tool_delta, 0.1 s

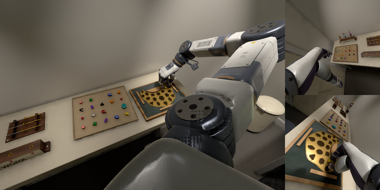R 129 525 580, 0 100 0, -96 0 -27, 5, tips 15 32 124, 16 60 125, 6 44 71, -10 41 63, -21 39 57. L -579 188 -38, 0 100 0, 86 0 -51, 96, tips 15 12 123, 21 -106 124, 4 -106 125, -13 -107 122, -28 -104 102. Head -59 46. Camera 566, 0 72 70, 100 0 0

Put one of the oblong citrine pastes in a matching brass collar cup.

R500500490500500500501t500499500i500501500m500500500r500500500l500500500 L500500500 E501500
